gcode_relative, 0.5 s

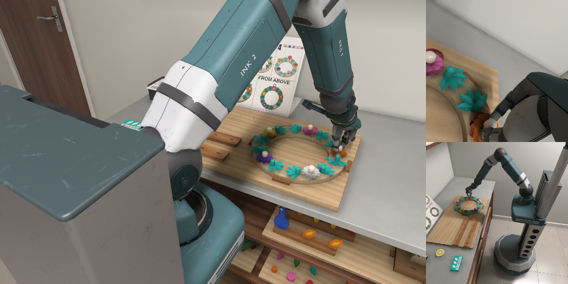R 630 -161 65, 3 7 -100, 92 -40 0, 5, tips 15 34 124, 15 61 126, 7 45 64. Base. Camera -195 -259 595, 69 46 -56, 54 -84 -3

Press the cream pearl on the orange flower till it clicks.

G91 G1 X0.0 Y0.0 Z0.0 A0.0 B0.0 C0.0 S8.5
M100 (thumb) -0.4 -3.2 0.1
M100 (index) 0.0 2.2 0.1
M100 (middle) 0.0 -0.5 4.7
